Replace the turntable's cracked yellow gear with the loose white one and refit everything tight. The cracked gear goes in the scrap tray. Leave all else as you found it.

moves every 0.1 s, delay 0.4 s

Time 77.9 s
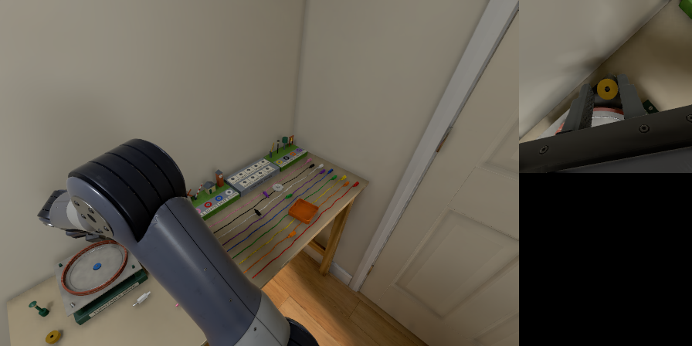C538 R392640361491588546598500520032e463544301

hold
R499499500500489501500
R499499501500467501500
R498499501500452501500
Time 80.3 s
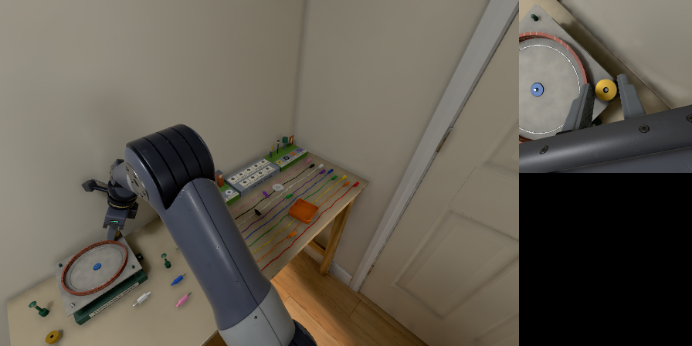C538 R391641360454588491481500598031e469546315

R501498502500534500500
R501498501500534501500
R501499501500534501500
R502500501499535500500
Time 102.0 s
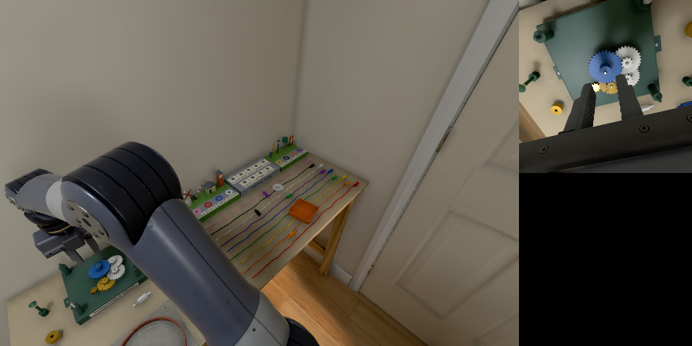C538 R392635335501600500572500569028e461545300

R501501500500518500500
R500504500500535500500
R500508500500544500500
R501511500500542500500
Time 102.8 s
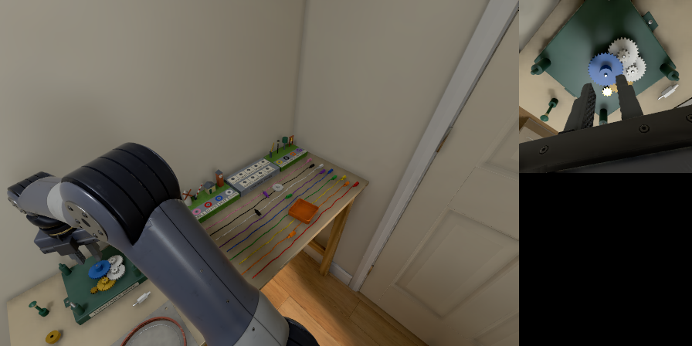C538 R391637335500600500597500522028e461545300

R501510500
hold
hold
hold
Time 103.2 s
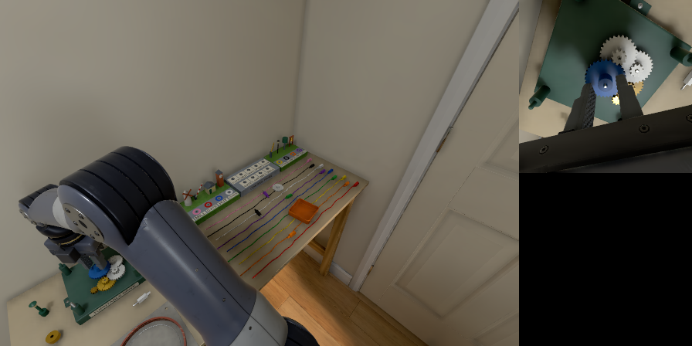C538 R392645335500600500600500496028e459547301

hold
R501486500
R501472500
R501465500
R503469497
R511481486
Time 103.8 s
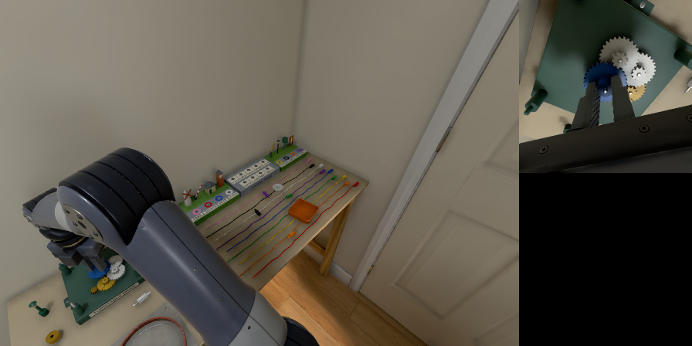C538 R391647335500600500600500497017e458548302

R520496474
R525511466
R528522463
R528528463
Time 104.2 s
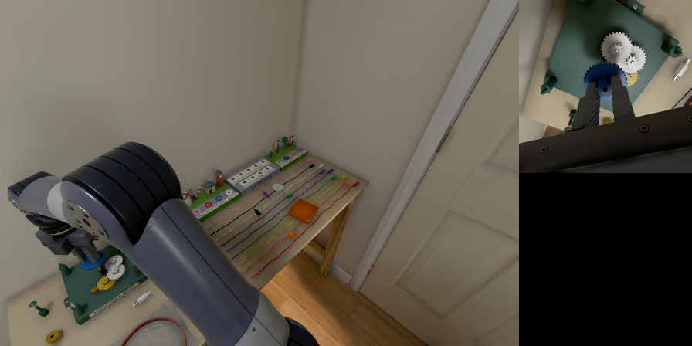C538 R392635335500600500600500497017e462544300

R527532465
R523535470
R518535476
R511529486
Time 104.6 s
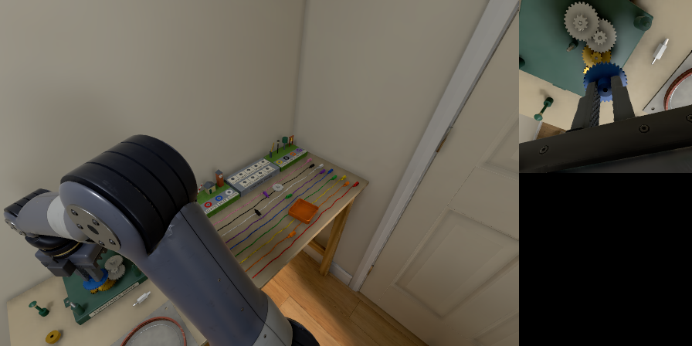C538 R401638321500600501600500497017e470538293

R504518496500500500513
R501508500
hold
R501500500
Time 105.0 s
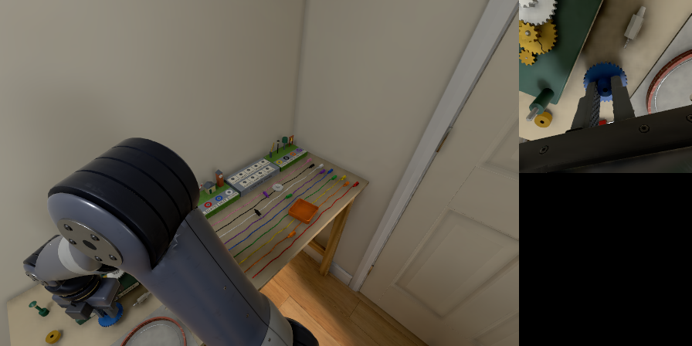C538 R411653308500600500600500497017e470537289

hold
hold
hold
R501486500
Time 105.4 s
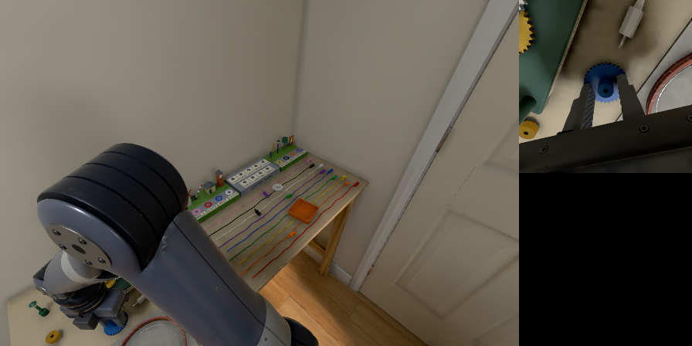C538 R412659307500600501600500497030e468538289

R500472503500500500495
R495469514500501500500
R490473526500502500500
R485478538500503500500
R482482546500504500500
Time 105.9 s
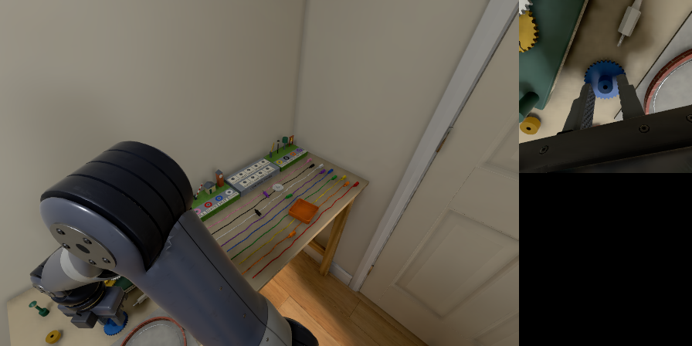C538 R412655307500600501600500497030e469538289

R480486549500503500500
R481489548500503500500
R484496539500503500500
R488502530
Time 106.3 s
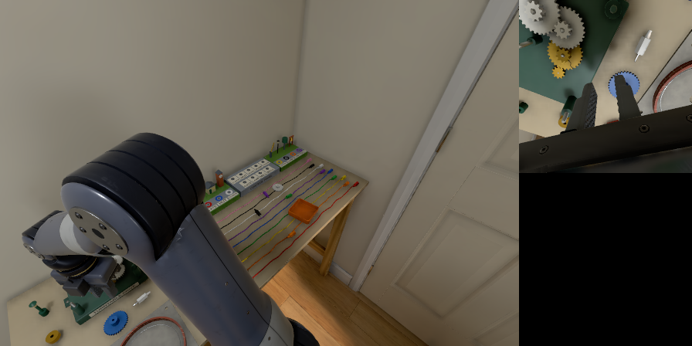C538 R406644320500600500600500493025e472537291

R495503515501501500500
R499501505
hold
hold
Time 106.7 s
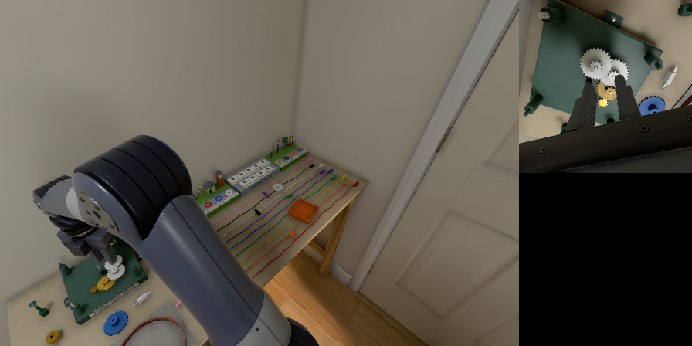C538 R399641338500600500599500489025e465543301

hold
hold
R502499499
hold
R501499499
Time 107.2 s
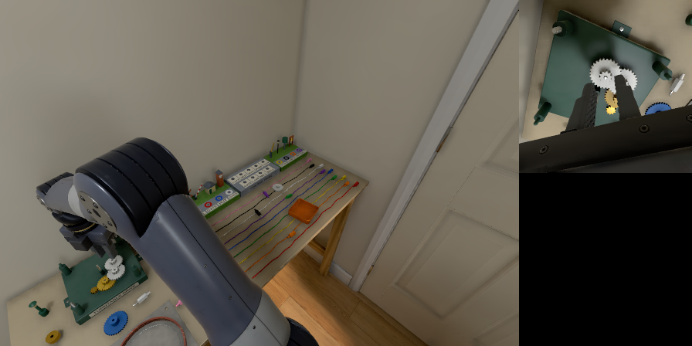C538 R398641341500600500599500488025e463545303

hold
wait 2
R501507500
R500515501
R500518501
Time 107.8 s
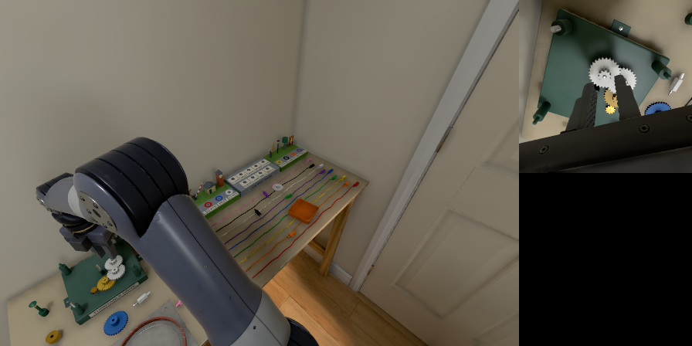C538 R398641341500600500599500488025e463544303

R501516500
R501510500
hold
hold
R501499500500500501475
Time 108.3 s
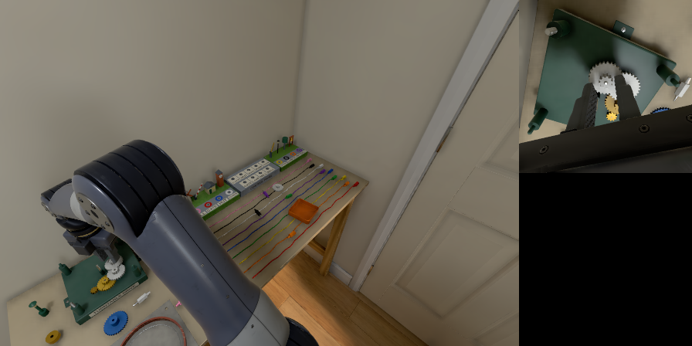C538 R397647341501600500599500488025e461546304

hold
hold
hold
hold
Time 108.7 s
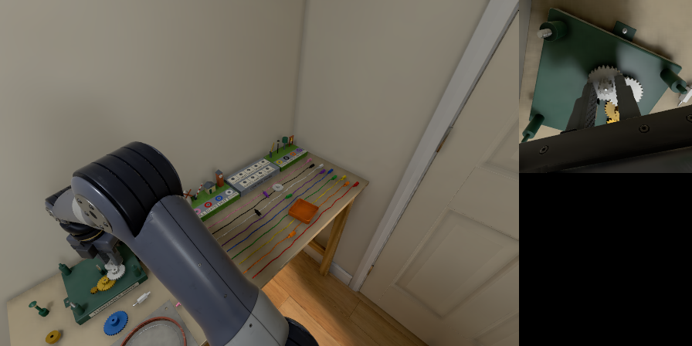C538 R397649341500600500599500488025e460547304

hold
R501486500
R501473499
R500468497
R500470493
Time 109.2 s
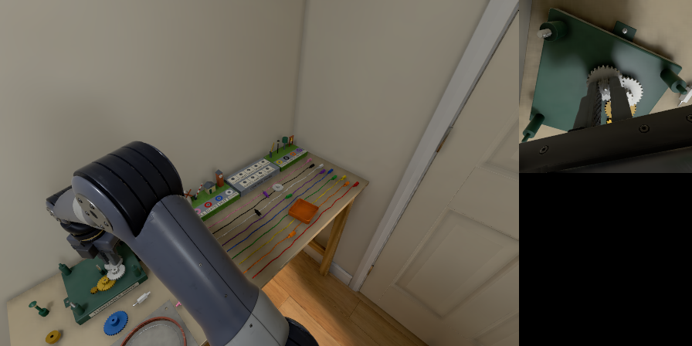C538 R397649341500600500599500488013e460547304

R496477477
R492485460
R490494451
R490500449499500500500
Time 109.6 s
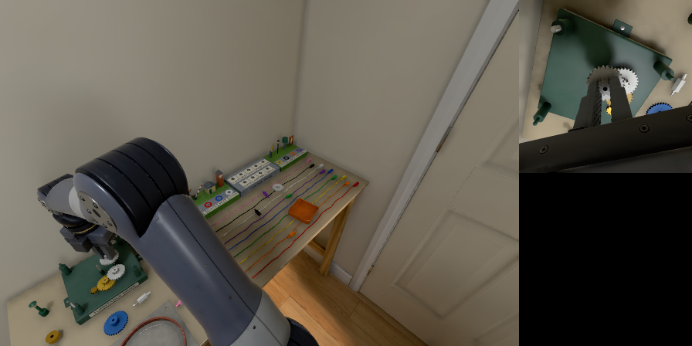C538 R397640341500600501599501488013e463544302

R490505448
R490508449
R490512450
R490516452
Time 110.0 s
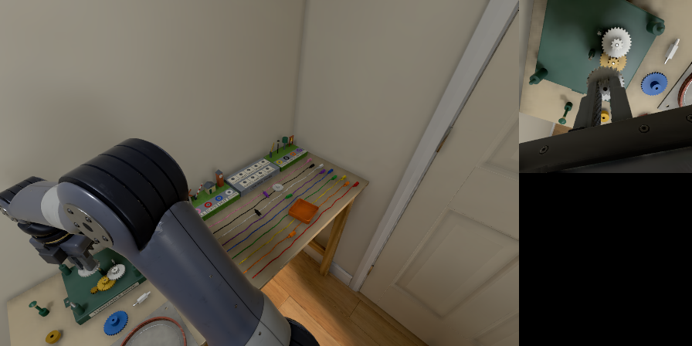C538 R394634326500600501599500488013e465541295

R491523453
R492528460
R494535470
R497537481
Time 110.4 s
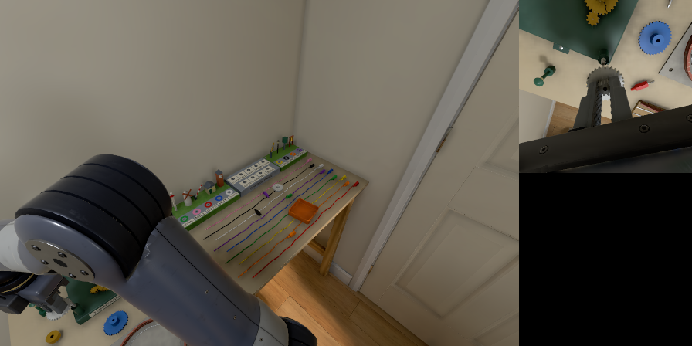C538 R389637303500600501599500488013e463541287

R499530491
R500518498500500500514
R501508501
hold
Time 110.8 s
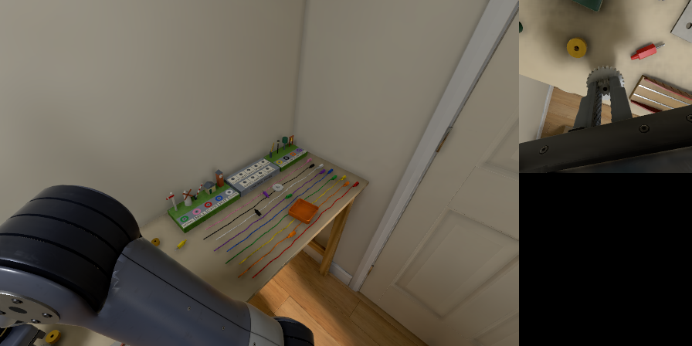C538 R385650286500600501599500488013e455545280

hold
hold
hold
R501487500
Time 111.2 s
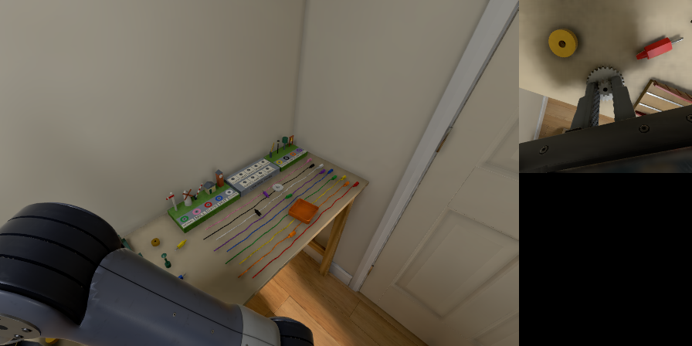C538 R384659283500600500599500488022e451549280

R501473501
R502466504500500501497
R505468511
R510472526
R514477541
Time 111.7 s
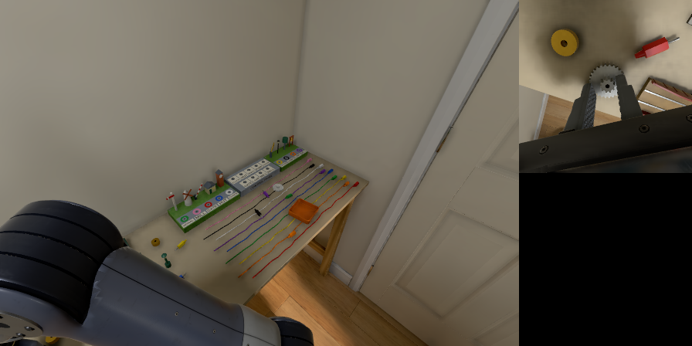C538 R384656284500600500599500488027e452548280

R517482549
R517487550
R518491551
R518495551
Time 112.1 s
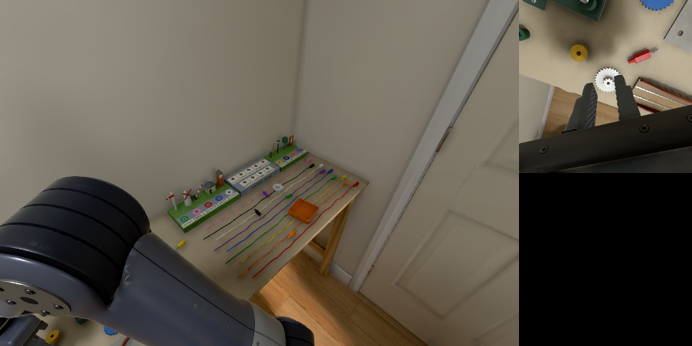C538 R387643292499600500599501488024e459542282

R518499552
R517503550
R514511539
R510516526
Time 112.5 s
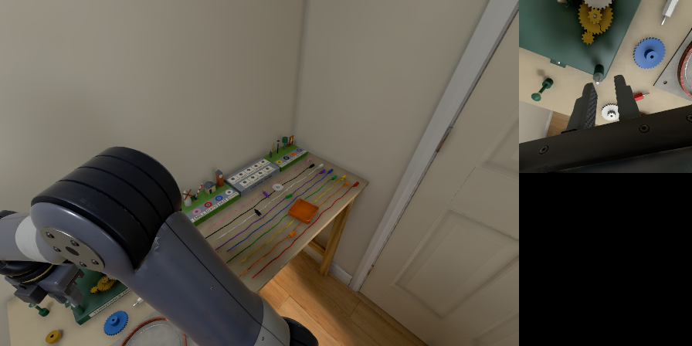C538 R395638314500600500599500488024e465540289

R505511512
hold
hold
hold
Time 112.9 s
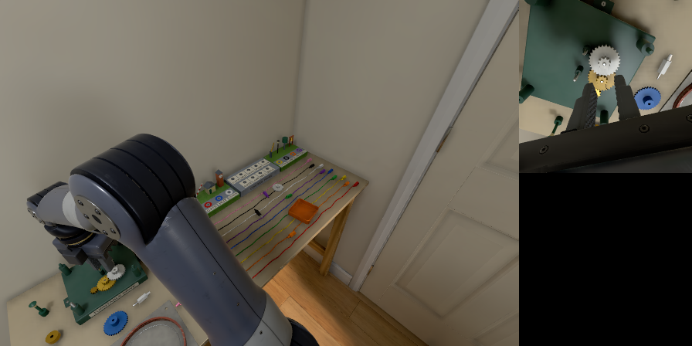C538 R401641332500600500599500488024e467541298

R501507501
R500515502
R500518501
R501516500500500500500
R501510500
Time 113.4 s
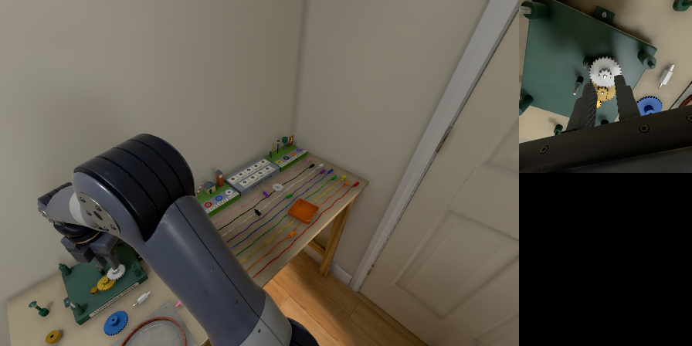C538 R402643334500600500599500488024e466542299

hold
hold
R501499500500500500476
hold
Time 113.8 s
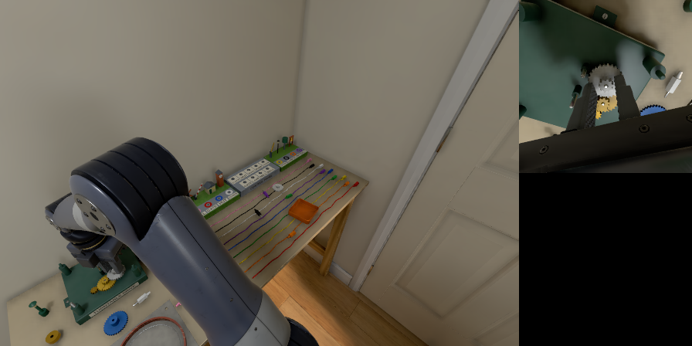C538 R402650335500600500599500488024e463544301

hold
hold
hold
hold
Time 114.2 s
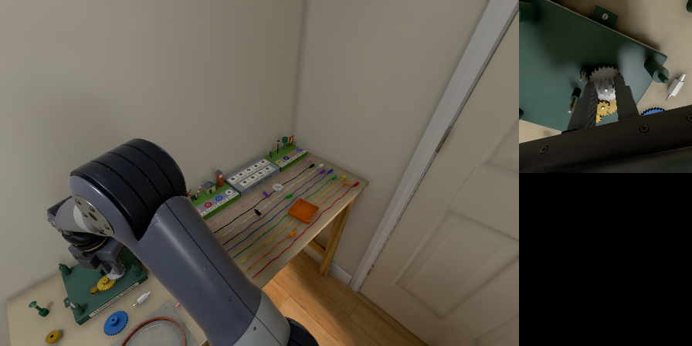C538 R401651335500600500599500488018e463544302

R501485500
R500472499
R499467497
R495472493
R483483481
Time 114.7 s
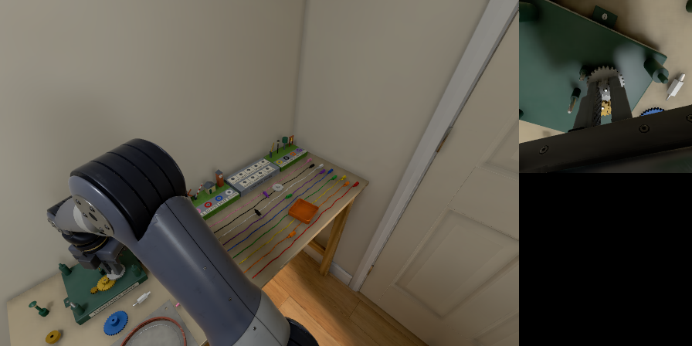C538 R402650335501600500599499488013e463544302

R471493468
R466504462
R465510461
R464514461
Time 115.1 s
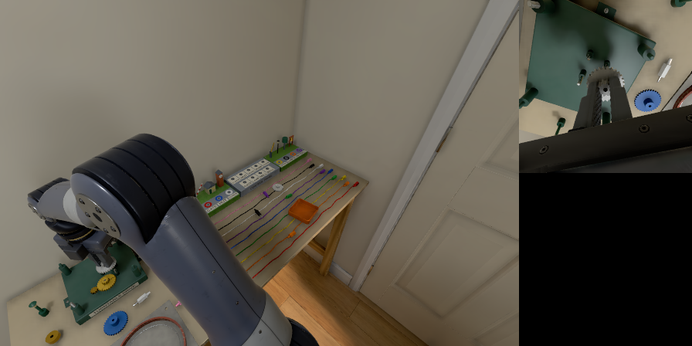C538 R399638333500600500599500488013e466541298

R465517462
R467520463
R469523465
R478527475
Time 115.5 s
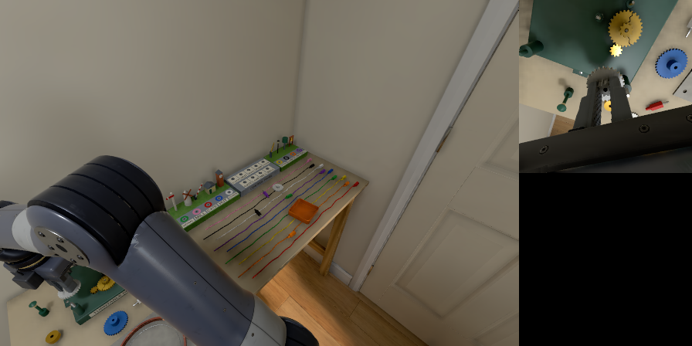C538 R384640316501600500599499488013e458545293

R488528487
R495524494
R500516499500500501514
R502508500
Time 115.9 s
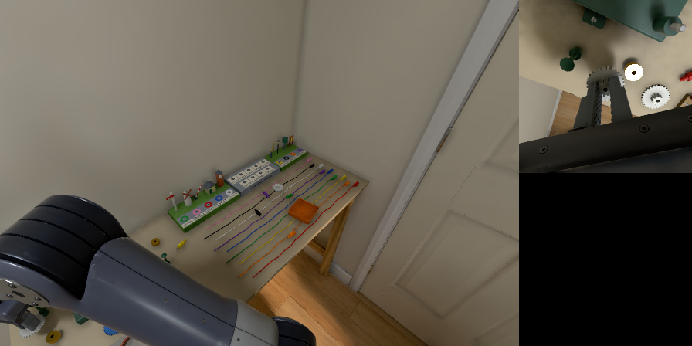C538 R369650301501600501599499488013e446554288

hold
hold
hold
hold
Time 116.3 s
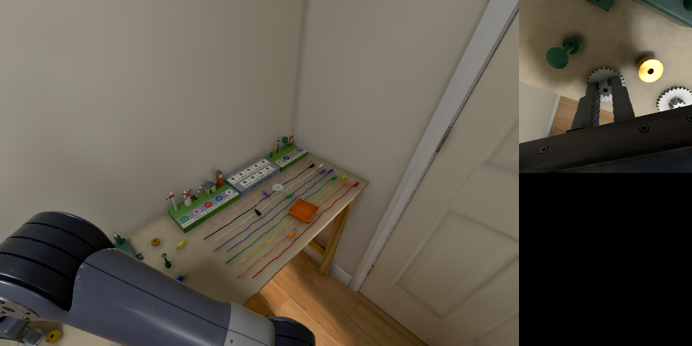C538 R367659298500600500599500488021e440560287

R502487500
R502474501
R505465504500500500497
R510466509
R521469521
R532476531
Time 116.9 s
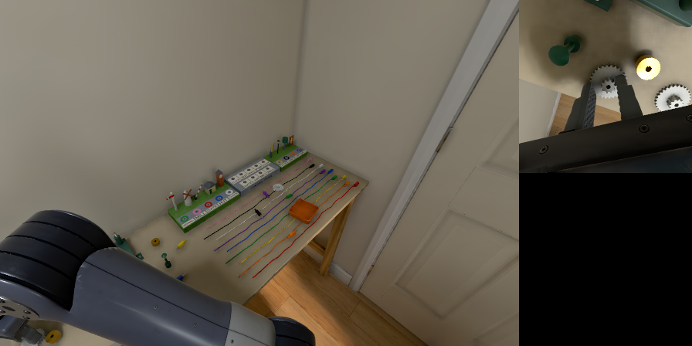C538 R367656298500600500599500488027e441559287

R538483537
R539489538
R540496539
R538503538
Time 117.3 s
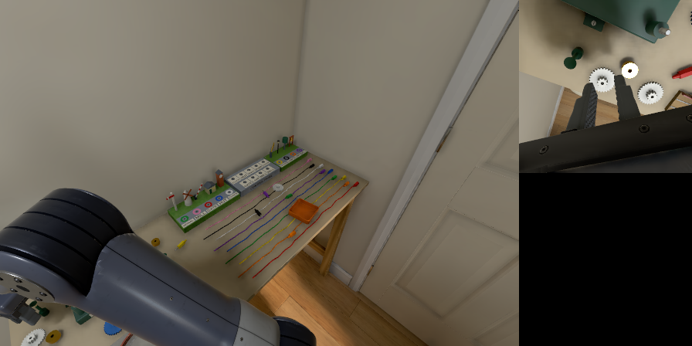C538 R374642305500600500599500488024e448552288

R529511528
R520516519
R510512509
R503504502
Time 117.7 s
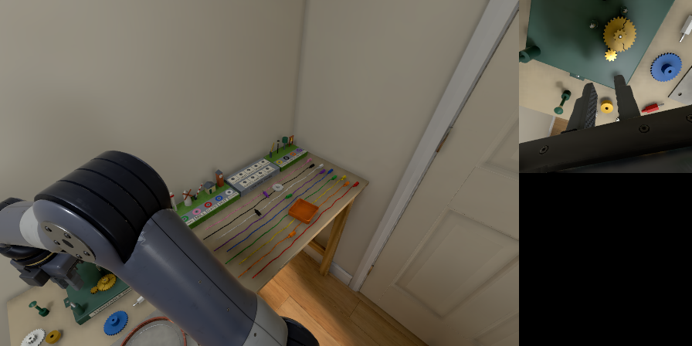C538 R390639321500600500599500488024e460544294

hold
R501499500
R501500500
R501506501
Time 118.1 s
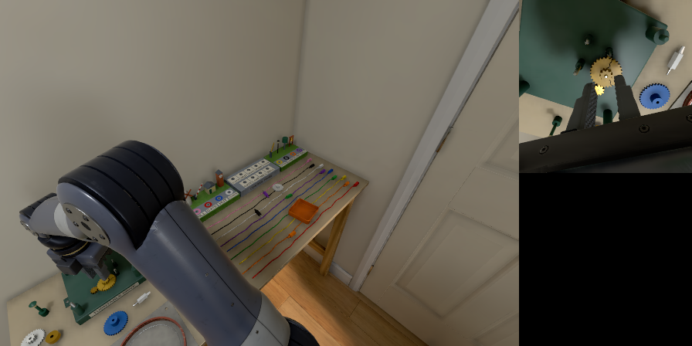C538 R397644328500600500599500488024e463543297

R502513501
R502517501
R501517500
R500510500
hold
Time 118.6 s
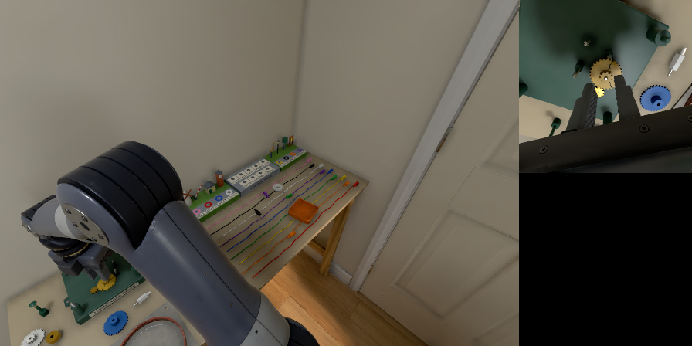C538 R398646328500600500599500488024e463543298

hold
R501499500500500500476
hold
hold
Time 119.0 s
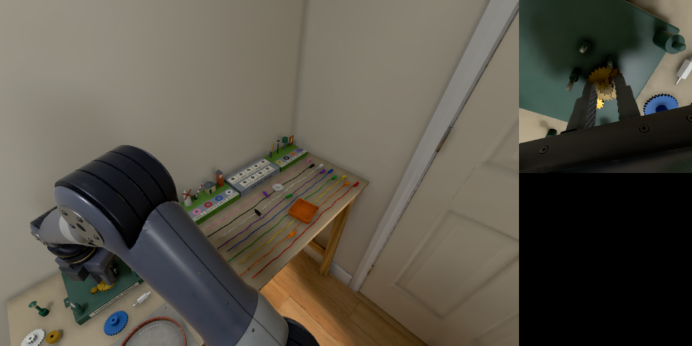C538 R398652328500600500599500488024e460545299

hold
hold
hold
hold
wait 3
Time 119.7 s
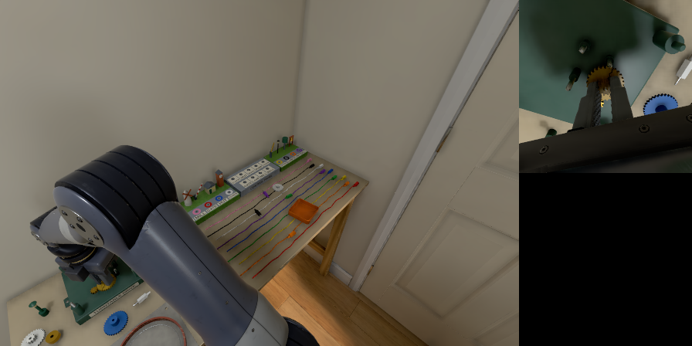C538 R398652328501600500599499488014e460545299

R501486500
R501473500
R503469501
R509473504
R524479511500501500500
R538485518
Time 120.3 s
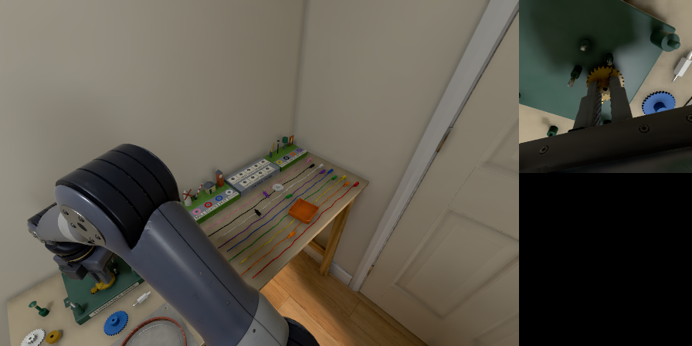C538 R398648328501600500599499488013e461544299

R546489522500501500500
R548492522500502500500
R550495523
R549496523500501499500
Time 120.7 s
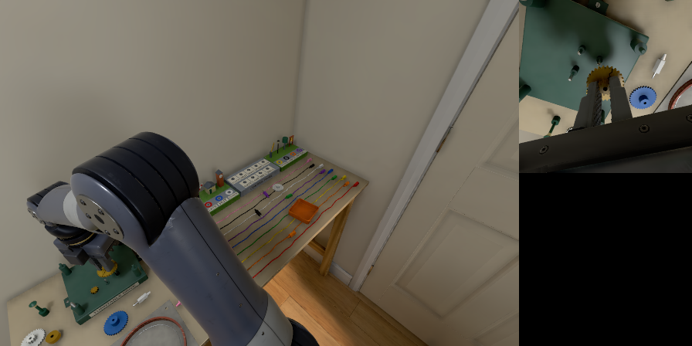C538 R405638332500600500599500487013e469540297

R549496524500502499500
R549497524
R549498523501501500500
R549499523501501500500
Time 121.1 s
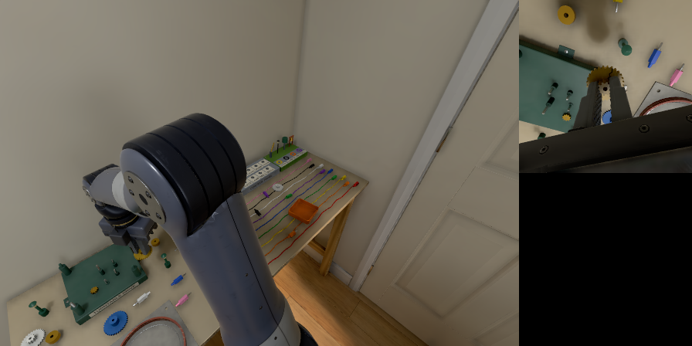C538 R426635341500600500599500485013e482534297

R549499524501502499500
R549500524
R549500524500501499500
R549501523500501500500
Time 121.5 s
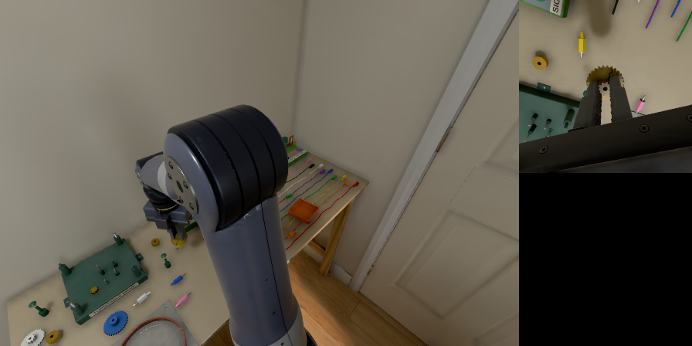C538 R447634351499600500599501483013e492531296

R549501523500502500500
R550502524
R550503524501501499500
R549503524501502499500
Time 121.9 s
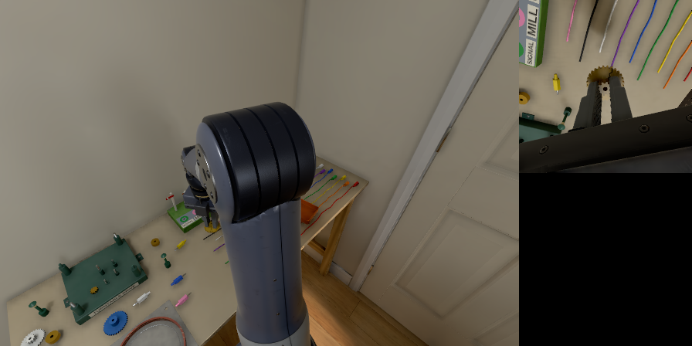C538 R468634362500600500598500481013e498531297

R548503524
R549504524500501499500
R549505524500501499500
R549507523500502499500
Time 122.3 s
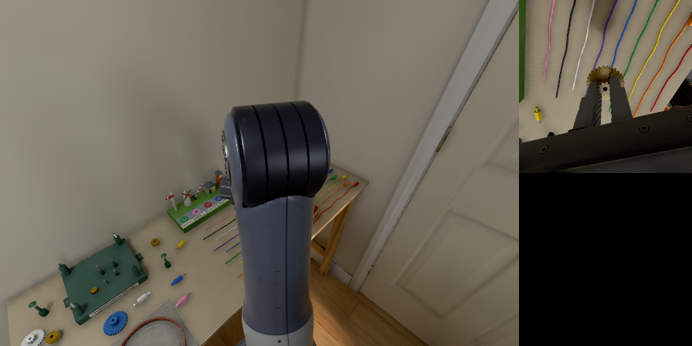C538 R490635371499600500598501479013e503531301

R548508523
R547509523501501499500
R547512523501502499500
R544515521
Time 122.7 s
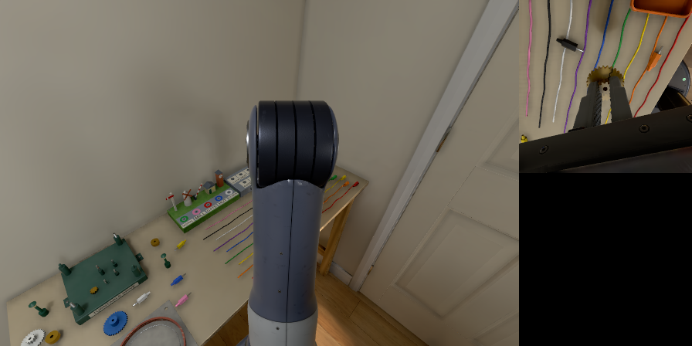C538 R512637381500600500597500477013e508534309

R535519517500501500500
R525521512
R512514506
hold
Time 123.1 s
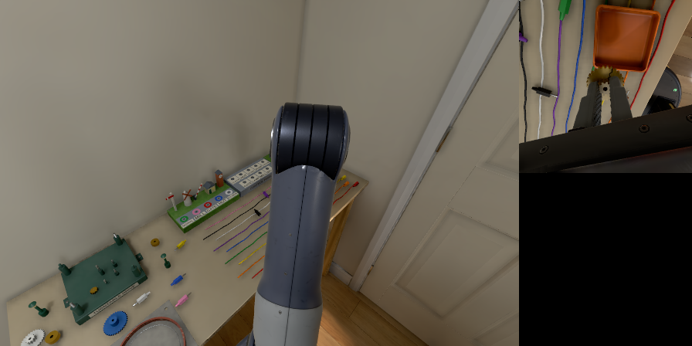C538 R532642391500600500597500474013e516539319

hold
hold
hold
hold
